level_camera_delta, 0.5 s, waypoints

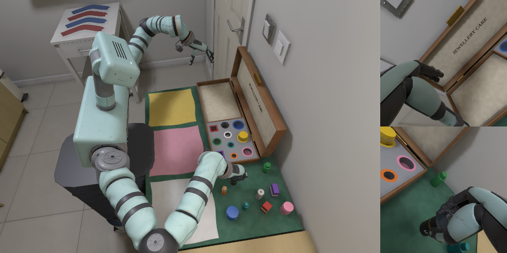R 120 803 346, 0 100 0, 99 0 13, 21, tips 13 21 104, 18 54 105, 4 55 105. L 10 621 838, 0 100 0, -99 0 -13, 81, tips 13 10 103, 18 -89 104, 3 -90 105. Base. Camera 883, -5 80 60, 100 7 0

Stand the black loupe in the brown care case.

R500477576500500500485t502513497i499492498m500495499 L500500500500500500500
